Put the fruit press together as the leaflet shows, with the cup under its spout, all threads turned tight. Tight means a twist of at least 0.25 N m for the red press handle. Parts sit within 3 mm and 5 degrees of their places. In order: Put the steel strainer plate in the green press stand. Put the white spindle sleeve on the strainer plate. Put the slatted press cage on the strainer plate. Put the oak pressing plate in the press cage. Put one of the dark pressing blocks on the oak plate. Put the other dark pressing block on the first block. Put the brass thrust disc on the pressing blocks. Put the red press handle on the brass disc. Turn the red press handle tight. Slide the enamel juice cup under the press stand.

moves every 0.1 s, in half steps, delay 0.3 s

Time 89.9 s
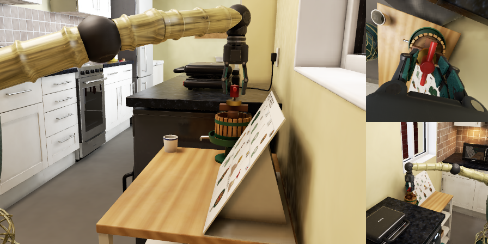C513 R547533538500600500598500483061e450494471

R451498445
R437498447
R429500472e492466403
R428500507e491476442
R438502545e492484494
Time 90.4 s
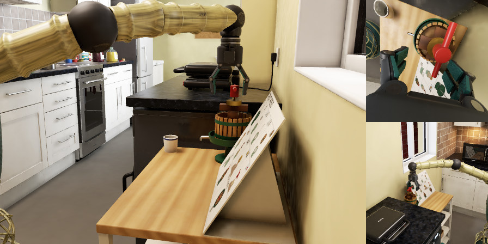C513 R540534529500600500598500483090e451488453

R455500574e497494538
R484500592e500508578
R511500595e500522605
R537502583e500536618
R558502564e497548625
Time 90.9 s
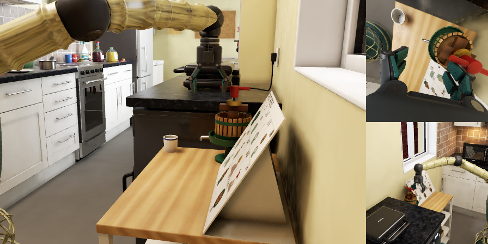C513 R524534538500600500598500483090e449481443

R570502530
R572502495
R561502457
R545500426
R521500408
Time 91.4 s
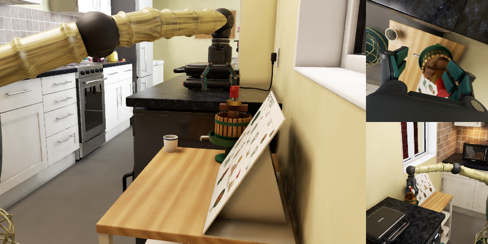C513 R537534554499600500598501483090e448491474

R493500401e511444363
R464500411e501434353
R440498432e493442365
R430498470e488456403
R428498502e486466442
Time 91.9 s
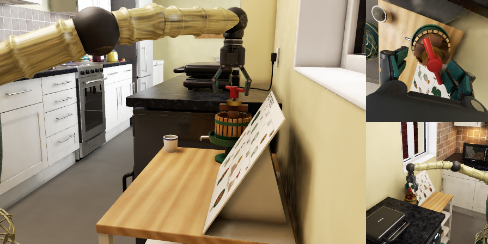C513 R543535533500600500599500483090e450490462

R437500542e490480493
R454500571e494492535
R481502593e499508575
R506500597e502524601
R535502588e502542614
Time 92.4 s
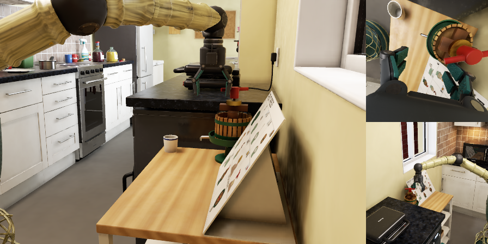C513 R526535532500600500598500483090e447478441

R556502568
R569502532
R572500498
R564502460
R548502430
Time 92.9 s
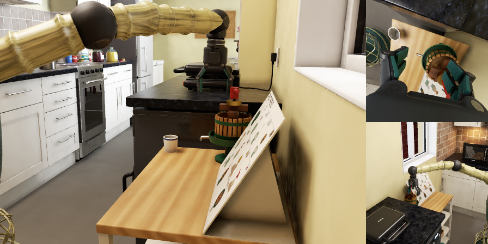C513 R533535554499600500598501483090e447486468

R521500408
R496498400e516458359
R466498410
R444500432
R428500465
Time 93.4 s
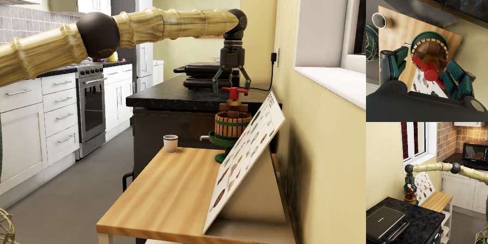C513 R545536539500600500598500483090e449492471

R427500500
R437500538e491480487
R453500568e498496528
R478502590e501510570
R503502597e503522599
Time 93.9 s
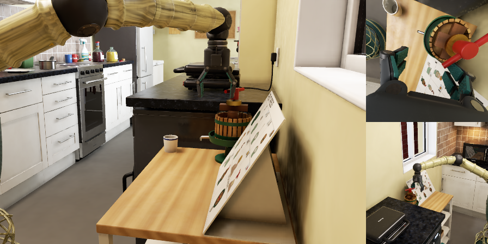C513 R529536529501600500599499483090e448479441

R532502589e502538614
R554500571e499554620
R569502536
R573502500
R563500462
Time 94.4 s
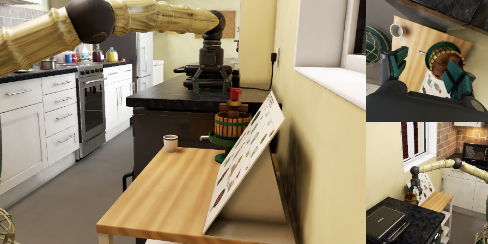C513 R529536551499600500598501483090e448483460

R550500431
R525500408
R499500402e515460365
R468498411
R446500429
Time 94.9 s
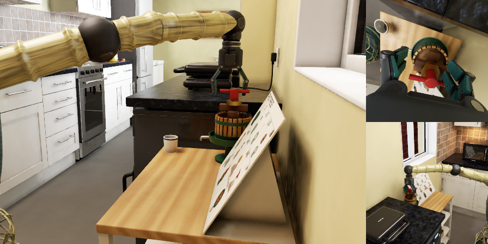C513 R545537545499600500598501483090e448494477

R441500458
R457498483
R505496507
R550494525499500502476
R560496545
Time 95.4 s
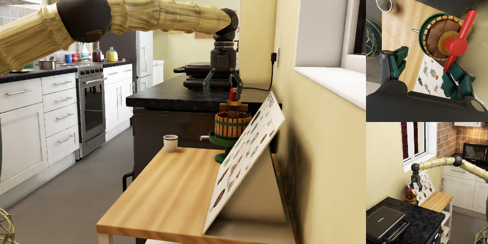C513 R534537526501600500599499483090e449482444

R550496558500500500500
R534494548
R521498530
R509500513
hold
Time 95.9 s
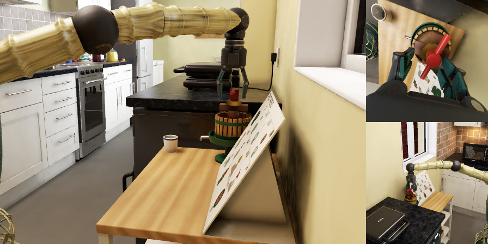C513 R545535536499600500598501483066e450489462

hold
R500498500501500498460
R500500500500500500460
R500500500500500500460
R500500500500500500479
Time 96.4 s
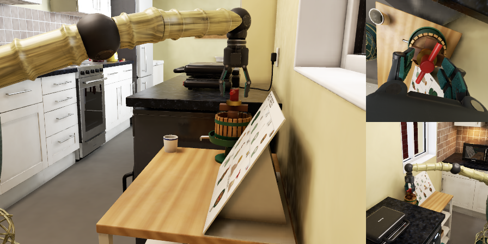C513 R547535538500600500598500483066e449493471

hold
hold
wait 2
R500500500500536500500e501504498
R500500500500574500500
R500500500500588500500
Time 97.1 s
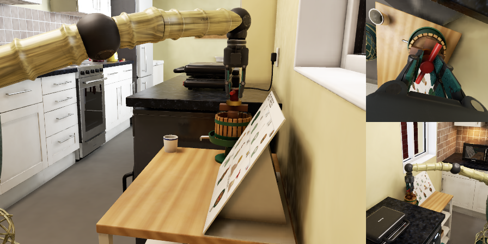C513 R547535538500600500598500483028e449492471

R500500500500588500500
R500500500500590500500
R500500500501588498500e499496497
R500500500501588498500
R500500500500590500500
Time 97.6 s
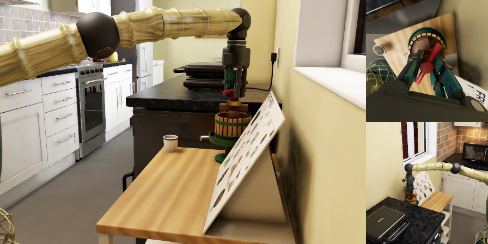C513 R547535538499600500566501425028e449492471

R500498500500590500500
R500498500500584500500e500496500
R500498500498562499500
R503498499501538498500
R500498500501518498500
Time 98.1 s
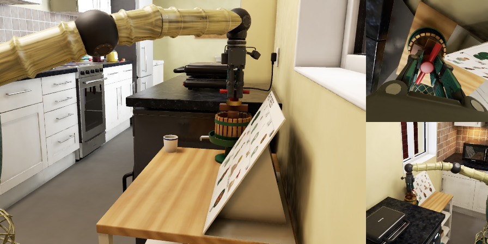C513 R547536538499600500489500401028e448491472

hold
hold
R500500500500504500500
R500500500500506500490
R500500500500514500500
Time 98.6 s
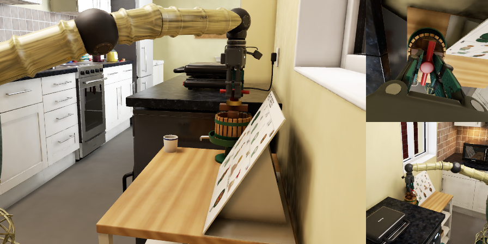C513 R547536538500600500466500406027e448490472

R500500500500520500500
R500500500500516500500
hold
hold
hold
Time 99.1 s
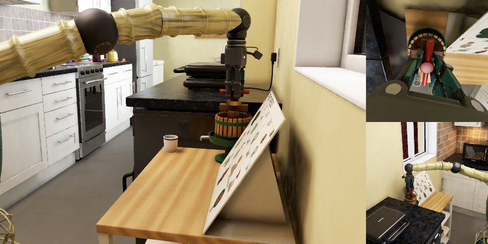C513 R547536538500600500458500409028e448490472

hold
R500500500500502500518
hold
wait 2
R498486499
R497464501
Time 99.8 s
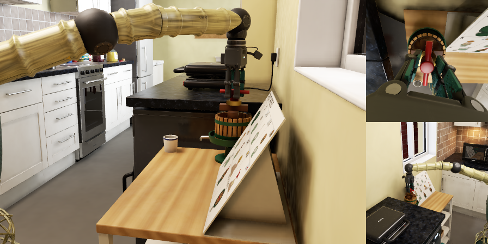C513 R547536538500600500456500410045e448490472

R488460505498498499534
R474478512497496496500
R460506518498494495500
R442534523499492493500e493450437
R428556529497490492500e492456438
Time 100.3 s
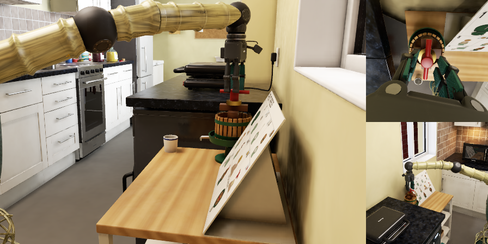C513 R546530539500600500456500410048e447488473

R424564532497490492500e490460453
R423562534497490492500e488466470
R421564535495488491500e487472480
R421566535497488492500e487476489
R422564533497488492500e487478498
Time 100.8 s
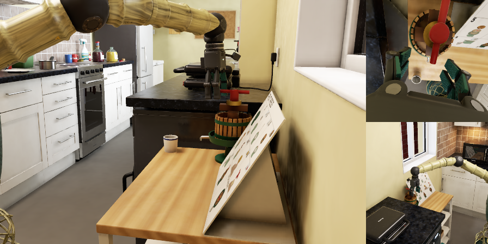C513 R531540545508600497463500407080e444475460

R422564533497488492500e488480505
R421564535497490492500e488482514
R422564535497490492500e486484520
R423562534498488490500e485486526
R432556529499490493500
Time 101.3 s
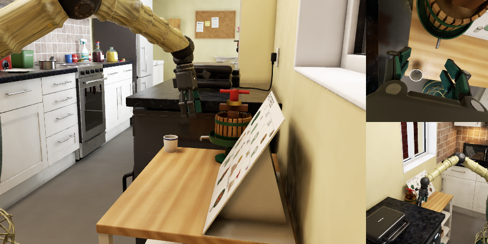C513 R509558554517598495474500404080e440468458

R450540520500494496500
R471522513499496497500
R486510506
hold
hold
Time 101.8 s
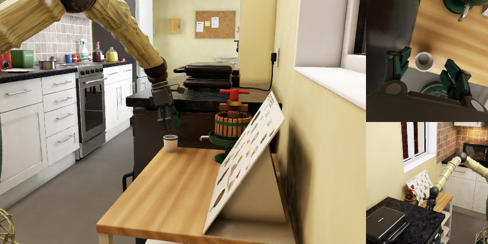C513 R491573562525597495482500402080e436464465

hold
hold
R507518499
R513538500e515524505
R513546500e517528506
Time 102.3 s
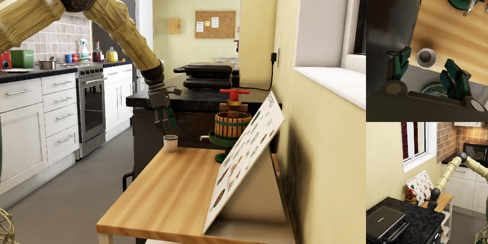C513 R489574563525597495483500402080e436464466

R510538498e511522505
R503520499
hold
hold
R500500500500500500464
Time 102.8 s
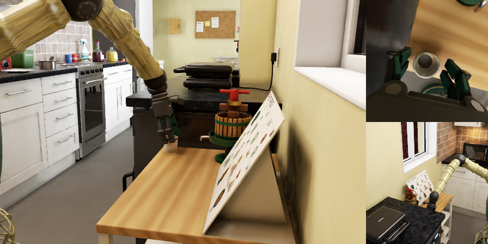C513 R492583563525597495483500402080e439469467

hold
hold
hold
hold
hold
R502486496
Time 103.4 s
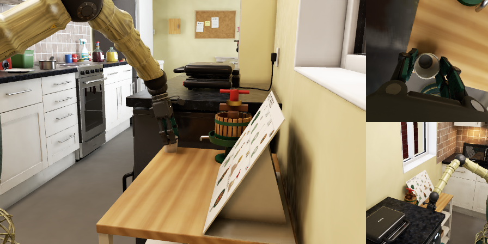C513 R492583563525597495483500402052e439470468

R510476489
R526480475
R540496459
R553506446500502500500e518514458
R557506443e520518454
R549504450500502500500
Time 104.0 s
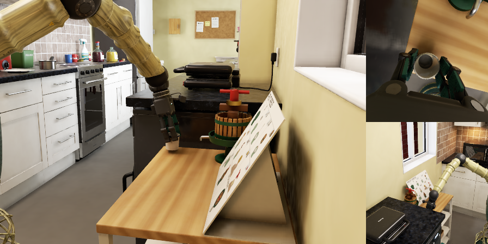C513 R494580560525597495483500402052e439468465

R535504464
R522500477
R512500488
R507500495
hold
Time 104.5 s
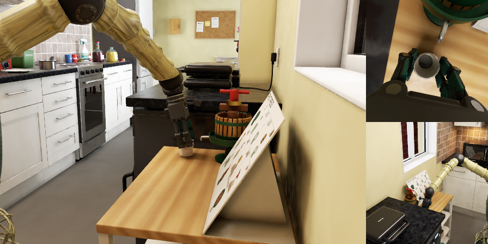C513 R507582547525597495481500402052e443472455

hold
hold
hold
R517500497
R534502494
R542504492e513526495
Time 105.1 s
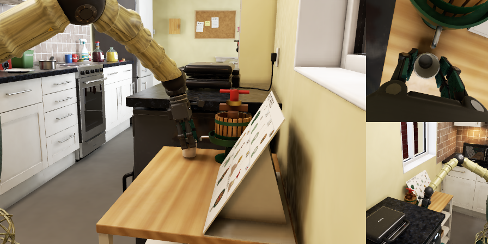C513 R509582546525597495481500402052e443472455

R542502492
R531500495
R519500498
R507504499
R501508498
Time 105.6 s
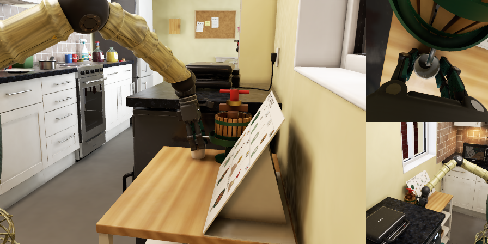C513 R518582544525597495481500402052e446477454

R500506500
hold
hold
R499502502500500500518
hold
hold
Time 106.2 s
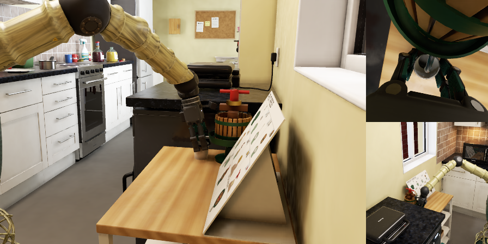C513 R520583544525597495481500402052e446478455

hold
R496488500
R491472500
R480450504e487472489
R468434507e480460486
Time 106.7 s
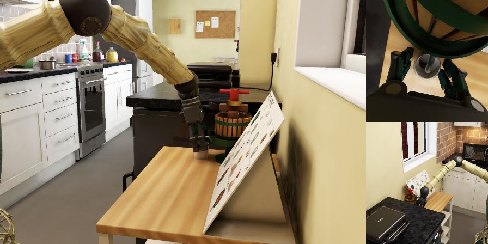C513 R520584544525597495481500402070e446478455

R458428508500502500510e475450488
R448432510e471450490
R453446510
R465462507
R479478506
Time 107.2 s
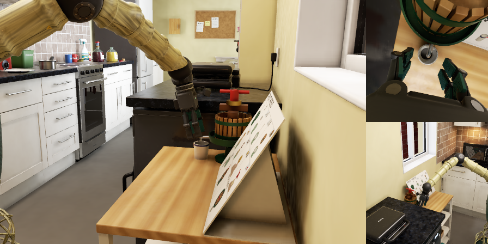C513 R513570545525597495481500402073e442469452

R492492503
hold
hold
hold
hold
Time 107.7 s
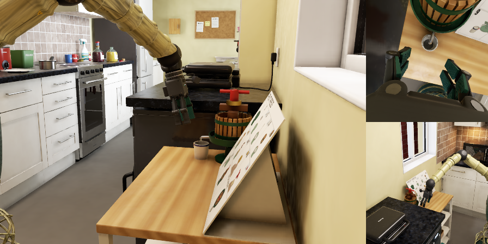C513 R505561547525597495481500402080e437462452

hold
hold
hold
hold
hold
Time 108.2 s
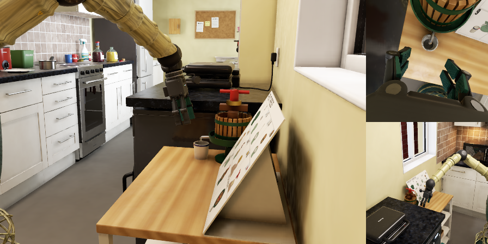C513 R505561547525597495481500402080e437462452

hold
hold
hold
hold
hold
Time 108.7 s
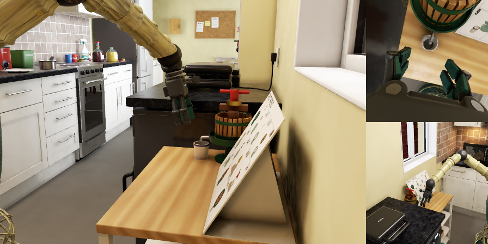C513 R505561547525597495481500402080e437462452

done
